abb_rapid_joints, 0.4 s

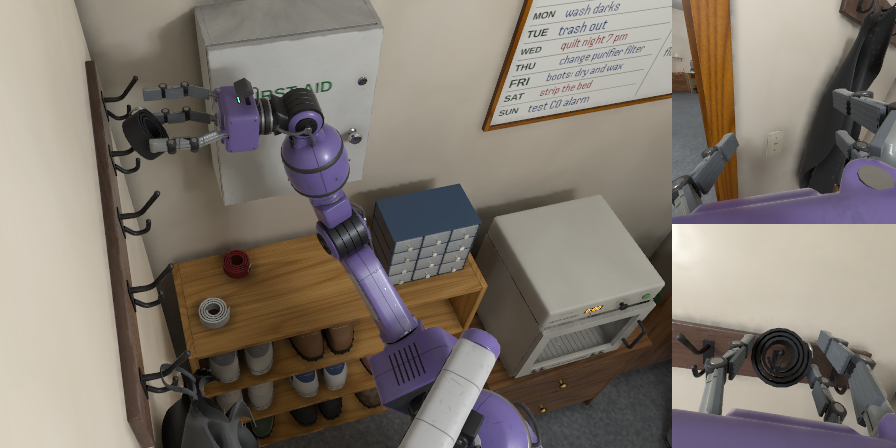R joints -10 130 119 51 -107 72 0, 527 -511 849, 100 -4 7, -3 -100 -3, 84. L joints 42 74 61 134 -83 76 44, 428 267 498, 84 -53 -7, -48 -81 35, 128. Torso joints 430. Camera 525 312 1601, -23 -57 -78, -95 30 7
T_ROB_R: MoveAbsJ [-9.8,129.6,119.0,51.3,-106.9,72.2,0.4], vmax, fine, tool0;
T_ROB_R: g_MoveTo 84.4;
T_ROB_L: MoveAbsJ [42.5,74.0,60.9,133.6,-83.4,76.2,43.9], vmax, fine, tool0;
T_ROB_L: g_MoveTo 128.0;
Set_torso [429.6];

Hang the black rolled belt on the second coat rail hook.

T_ROB_R: MoveAbsJ [-14.3,124.9,117.2,58.7,-103.8,68.6,4.1], vmax, fine, tool0;
T_ROB_R: g_MoveTo 74.6;
T_ROB_L: MoveAbsJ [42.4,73.9,61.0,133.6,-83.4,76.2,43.8], vmax, fine, tool0;
